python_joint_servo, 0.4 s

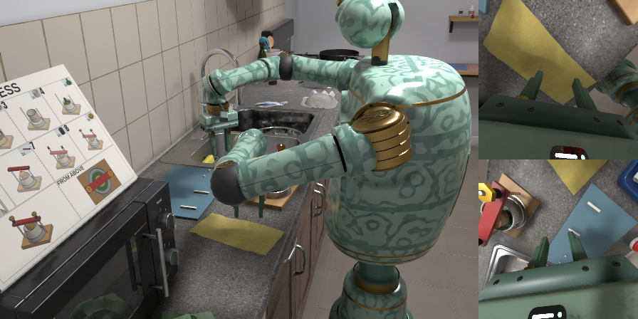R joints 95 39 -93 95 126 -107 -38, 485 -188 186, -1 0 -100, 78 63 0, 38. L joints 76 12 -94 103 103 -106 48, 364 -9 67, 4 1 -100, -98 -20 -4, 58. Torso joints 429. Base. Camera 128 1126 726, 20 -90 -39, -98 -21 -4
right.servo_j([1.664, 0.674, -1.624, 1.665, 2.192, -1.863, -0.665])
right.gripper.move(0.038)
left.servo_j([1.324, 0.203, -1.637, 1.793, 1.795, -1.855, 0.831])
left.gripper.move(0.058)
torso.move(0.429)
base.move(0.000, 0.000, 0.000)

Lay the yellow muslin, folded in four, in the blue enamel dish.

right.servo_j([1.663, 0.674, -1.624, 1.665, 2.191, -1.862, -0.666])
left.servo_j([1.274, 0.221, -1.582, 1.677, 1.774, -1.846, 0.398])
